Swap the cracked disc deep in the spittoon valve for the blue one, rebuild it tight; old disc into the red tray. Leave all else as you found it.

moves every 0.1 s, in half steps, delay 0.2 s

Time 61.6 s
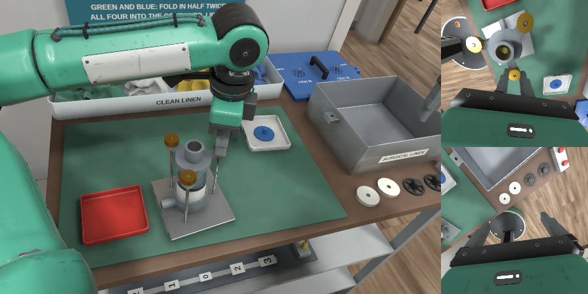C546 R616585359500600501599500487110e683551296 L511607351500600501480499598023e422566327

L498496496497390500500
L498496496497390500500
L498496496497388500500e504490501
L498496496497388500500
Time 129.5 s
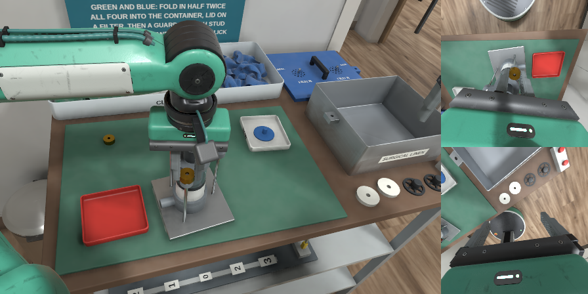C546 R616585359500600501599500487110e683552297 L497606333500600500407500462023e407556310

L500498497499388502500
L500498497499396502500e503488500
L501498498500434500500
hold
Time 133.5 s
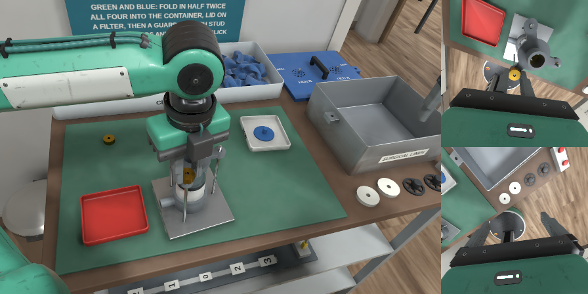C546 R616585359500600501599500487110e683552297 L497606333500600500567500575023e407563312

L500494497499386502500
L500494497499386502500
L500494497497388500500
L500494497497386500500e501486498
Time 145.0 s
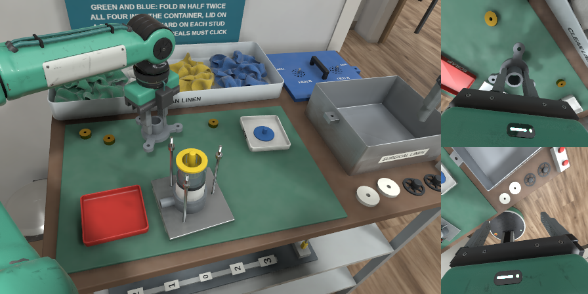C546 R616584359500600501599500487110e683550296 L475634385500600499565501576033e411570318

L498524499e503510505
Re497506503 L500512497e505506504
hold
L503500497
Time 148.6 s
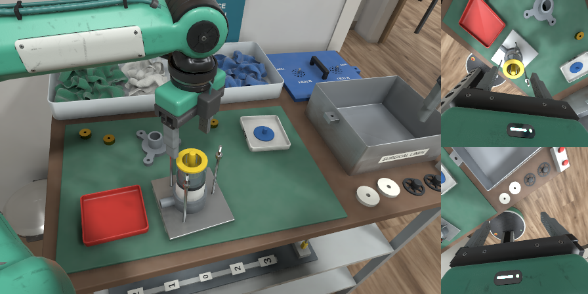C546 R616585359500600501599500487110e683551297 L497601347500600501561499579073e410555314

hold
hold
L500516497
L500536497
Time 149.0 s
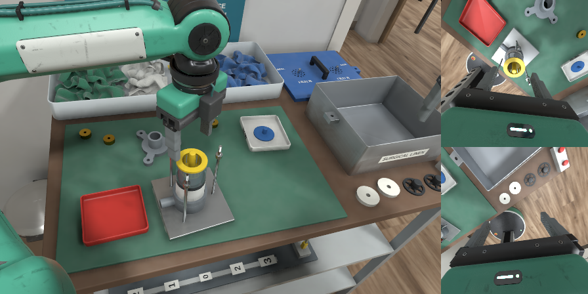C546 R616585359500600501599500487110e683551297 L497601347500600501561500579073e410556314

L500550497
L500558500
L500564500
L500564497500500500500
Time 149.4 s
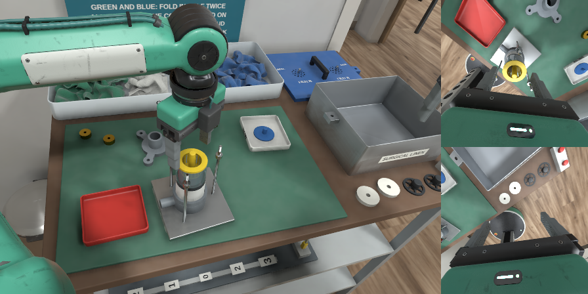C546 R616585359500600501599500487110e683551296 L497610347500600500561500579073e409560315

L500550497e500514503
L500534497
L501524498
L501520498
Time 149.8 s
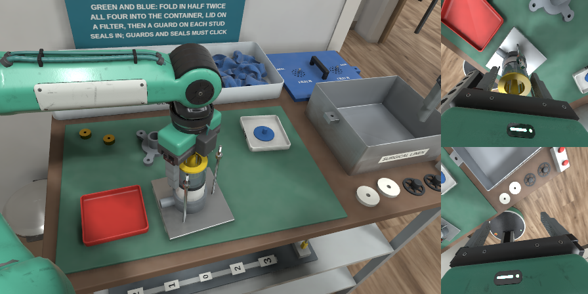C546 R616585359500600501599500487110e683551296 L497623347500600500561500579073e409564315

hold
hold
L500498497500500500460
L500498497500500500460
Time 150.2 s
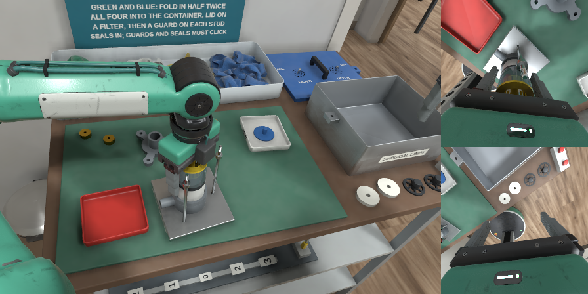C546 R616585359500600501599500487110e683551296 L497626347500600500561500579073e409565315

L498498499500500500460
L500498500500500500490
L501498498500500500490
L500498497500500500490
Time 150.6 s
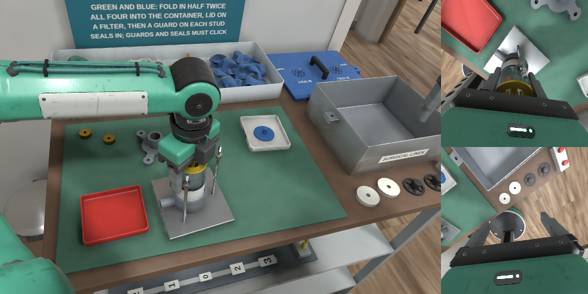C546 R616585359500600501599500487110e683551296 L497626347500600500561500579057e409565315

L500498497
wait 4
L500476497
L500452497
L501428498
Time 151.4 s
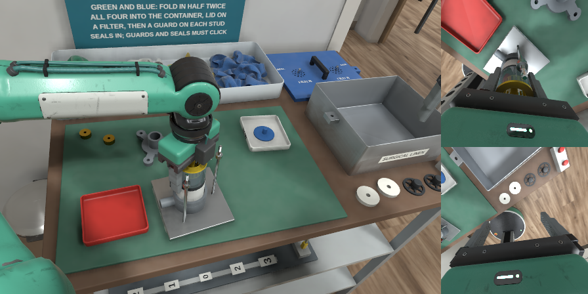C546 R616585359500600501599500487110e683551296 L497626347500600500561500579057e409565315

L501414498
L500408497e504462498
L500408497e508458499
L493412502500496500500
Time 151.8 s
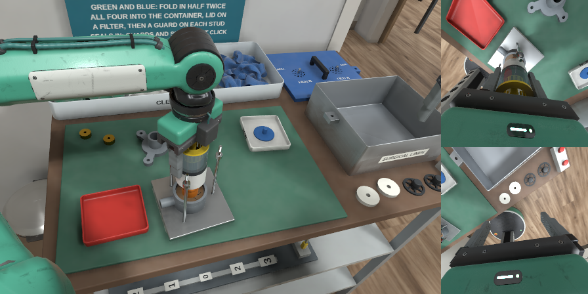C546 R616585359500600501599500487110e683551296 L497610347500600500561500579057e409558314

L482422506500492500500
L458446514500488500500
L435470523500484500500
L414496532500480500500
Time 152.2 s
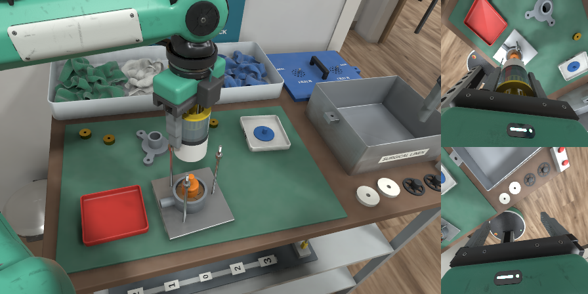C546 R616585359500600501599500487110e683551297 L493591349500600500557500582057e408553311

L405516537500478500500e461524453
L405532537502476501500e464524453
L407544534502476501500e470524455
L413556533502476501500
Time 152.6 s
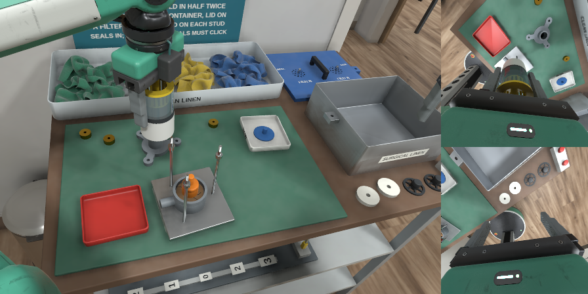C546 R616585359500600501599500487110e683550296 L475593356501600499544500590057e400558301

L420566531502478501500
L432576526500478500500
L442586521500476500500
L456594517502476501500
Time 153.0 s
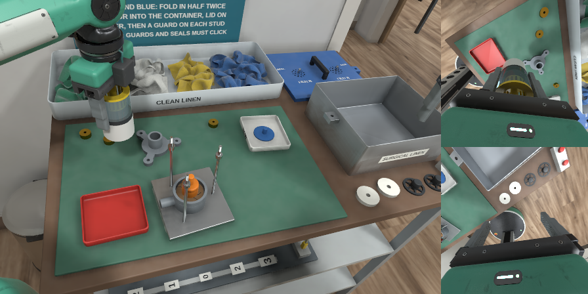C546 R616585359500600501599500487110e683551296 L457607363500600500528500596057e394565293

L468596512502478501500
L482584506502480501500
L493568502500484500500e502508504
L500546497500492500500
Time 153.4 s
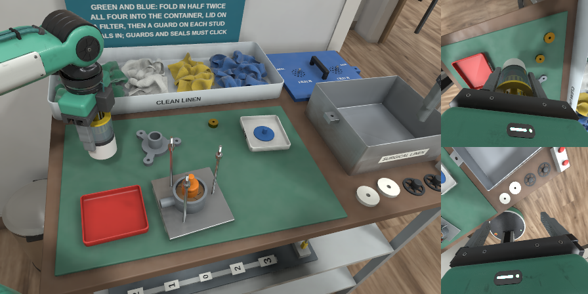C546 R616585359500600501599500487110e683551297 L447628367500600500511500599057e393570291

L501526498
L503512497
hold
hold
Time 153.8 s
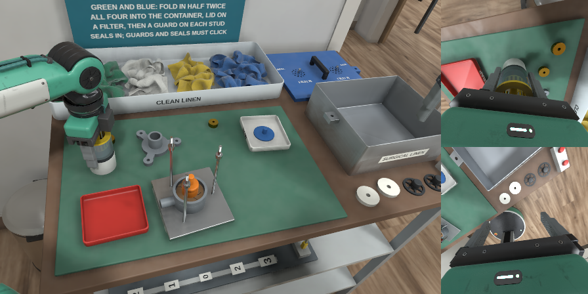C546 R616585359500600501599500487110e683551297 L447637367500600500506500600057e393571291

L501498498
hold
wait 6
L501496498500500500515
L501498498
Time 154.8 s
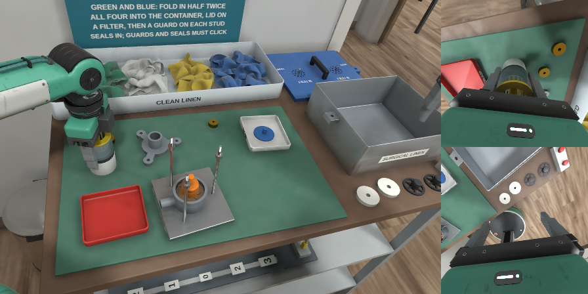C546 R616585359500600501599500487110e683551297 L447637367500600500506500600057e393571291

hold
L503486497
L503466497
L503440497
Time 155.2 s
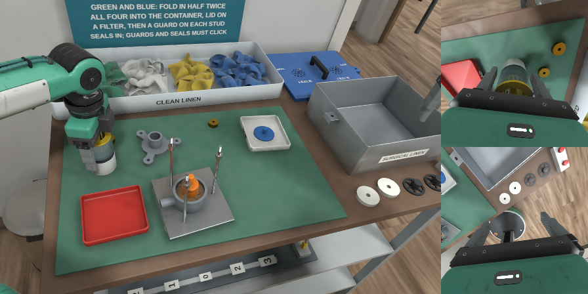C546 R616585359500600501599500487110e683551297 L447637367500600500506500600072e393571291

L501414498500500500497
L507410495500502500500
L515426492500506500500
L536446483500514500490
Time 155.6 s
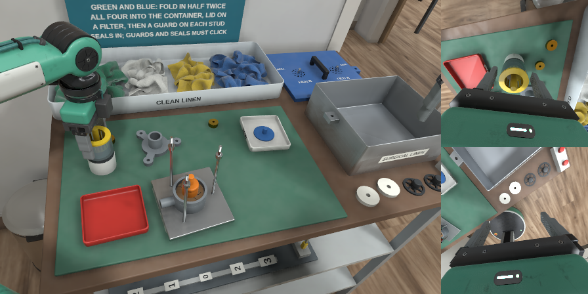C546 R616585359500600501599500487110e683551297 L447623367500600500506500600069e393568290

L562460474500522500478e513482525
L583468466500528500500e516478530
L595470461500530500489
L600470457500532500500
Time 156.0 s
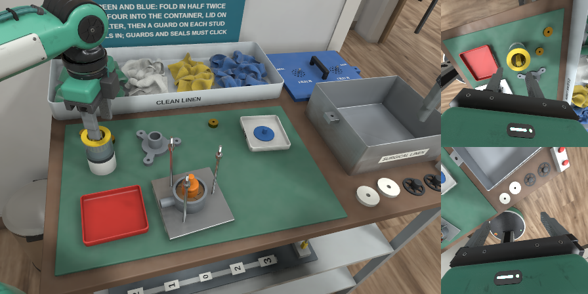C546 R616585359500600501599500487110e683551297 L460611362500600500521500598047e395565294

L600470457500534500494
L600474457500534500500
L600474457500534500500e544474559
L589478461498530499500e545474555
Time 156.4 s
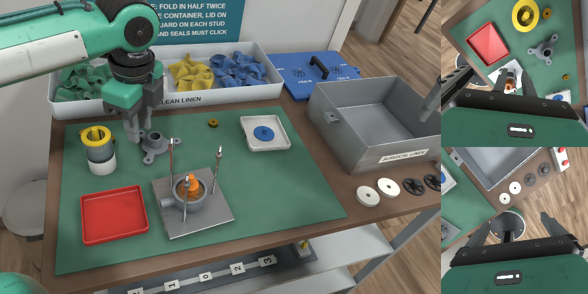C546 R616585359500600501599500487110e683551297 L479606354500600500542500591030e402561305

L573482468498524499500e540478545
L548488478498516499500
L519494490
hold
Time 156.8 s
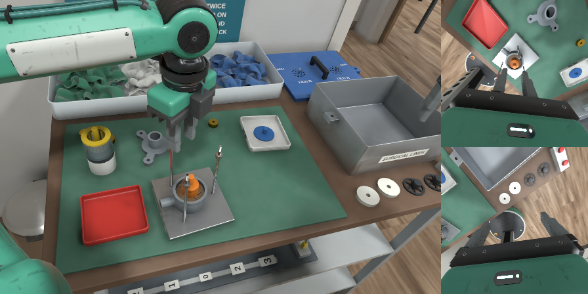C546 R616585359500600501599500487110e683551297 L497602347500600500560500580030e410556314

hold
L500500497
L501516498
L501534498
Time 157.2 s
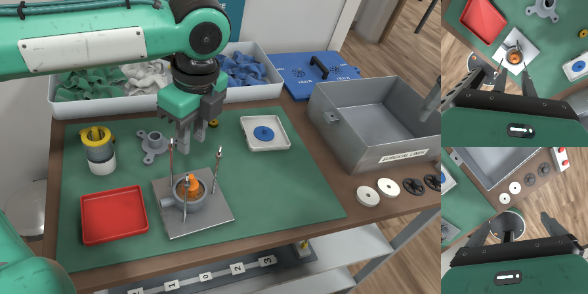C546 R616585359500600501599500487110e683551296 L498601346500600499561500579030e410556315

L498548499
L498556499
L500564497
L500564497
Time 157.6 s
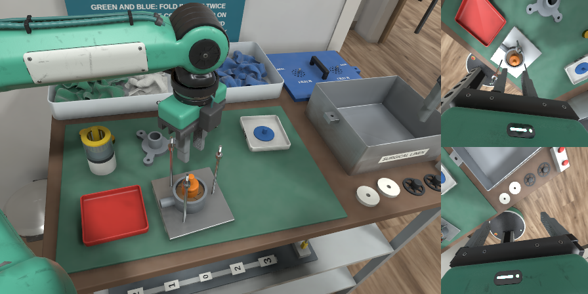C546 R616585359500600501599500487110e683551296 L498610347500600499561501579030e410560315

L500550497e500516503
L501534498503500500500
L501524498
L500518497500500500500
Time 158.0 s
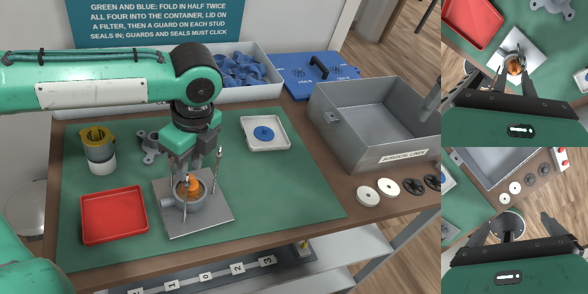C546 R616585359500600501599500487110e683551296 L498623347500600500561500579030e409564315

L500510497
hold
hold
L501498498500500500470
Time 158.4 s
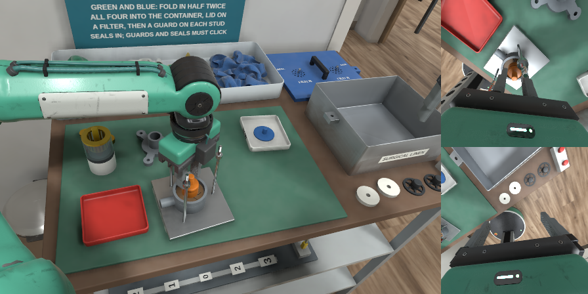C546 R616585359500600501599500487110e683551296 L498626346500600500561500579030e409566315

hold
hold
hold
hold
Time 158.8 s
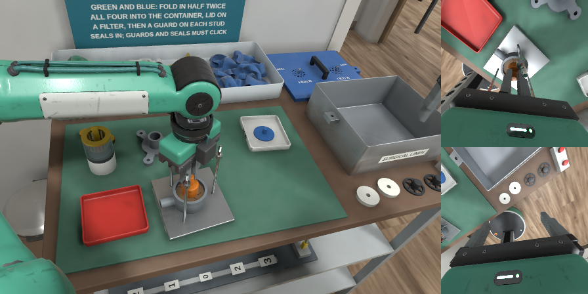C546 R616585359500600501599500487110e683551296 L498626347500600500561500579011e409566316

hold
L500478497
L500456497
L500436497
L500422497
L500416497e506464500
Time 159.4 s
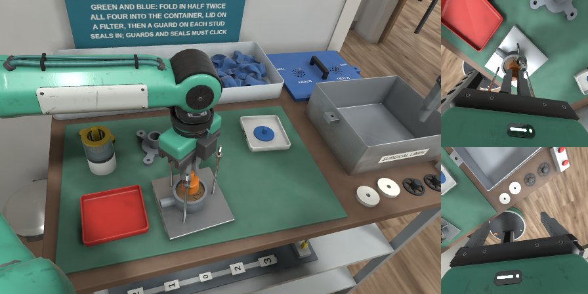C546 R616585359500600501599500487110e683551296 L498618346500600500561500579011e409563315

L500416497e506464500
L501418498e507466501
L500432503
L500464518500496500500
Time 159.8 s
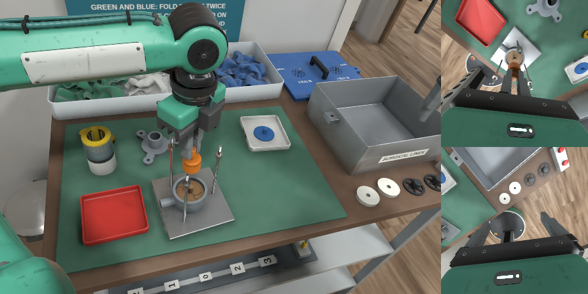C546 R616585359500600501599500487110e683551297 L498600346500600500561500579011e410555314

L500498540500492500500
L500524561500488500500
L502538574502484501500
L503548582502482501500e526514531
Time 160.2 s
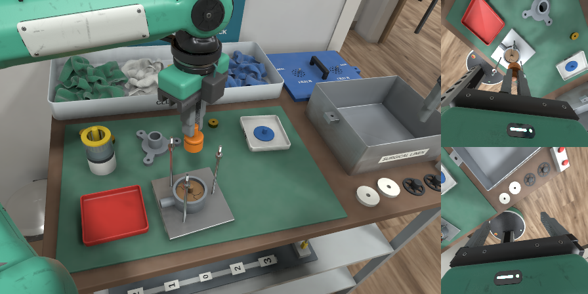C546 R616585359500600501599500487110e683551297 L498598355500600499557500582011e413555317

L502552584503482500500e529512531
L499554584503480500500
L500558582501480498500
L502562584501482498500
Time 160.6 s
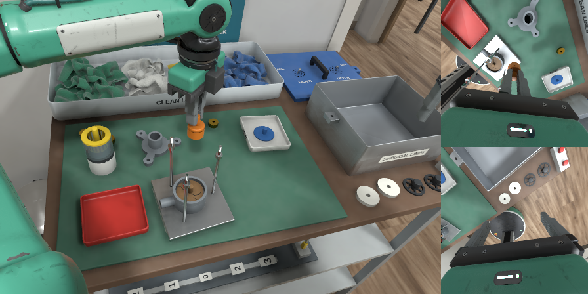C546 R616585359500600501599500487110e683551296 L498607371500600500546500589011e419558324

L501562578502482501500
L501566572502480501500e542522534
L501570567503482500500
L501564548503486500500
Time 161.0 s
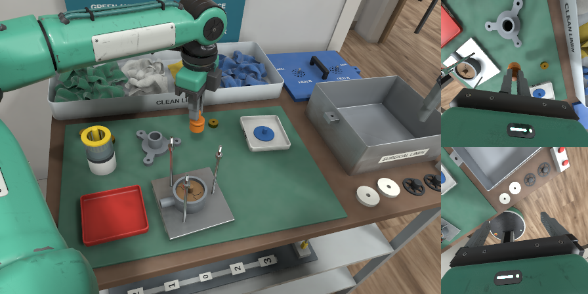C546 R616585359500600501599500487110e683551296 L499623391500600499531501595011e427564331

L501552527502488501500
L499538510
L499526502
L500512497501500498500
